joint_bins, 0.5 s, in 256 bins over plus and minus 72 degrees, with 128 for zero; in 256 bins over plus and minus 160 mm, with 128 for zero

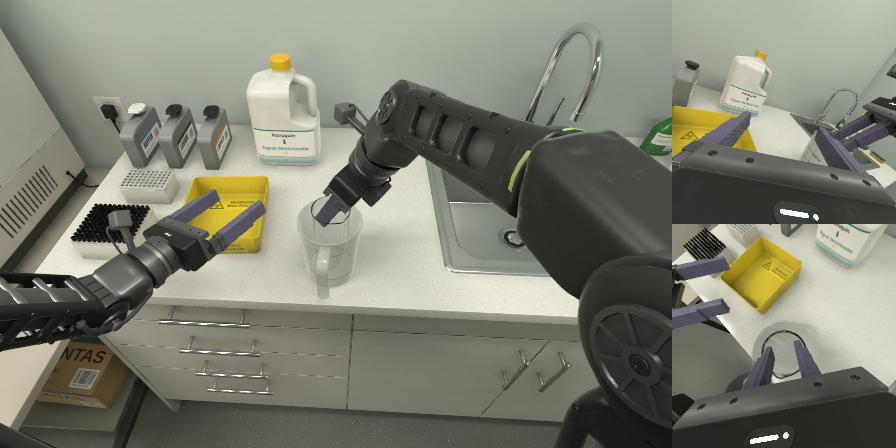R joints -68 24 -51 99 22 52 130, 518 39 169, 25 40 -88, 85 -53 0, 35. L joints 8 -1 -21 142 109 58 34, 522 214 173, 86 -50 -7, -47 -85 24, 110. Torso joints 535. Camera 52 5 634, 68 4 -73, 5 -100 0

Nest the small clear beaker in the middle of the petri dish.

136 132 135 140 136 113 117 90 128 128 128 128 128 128 128 255 128
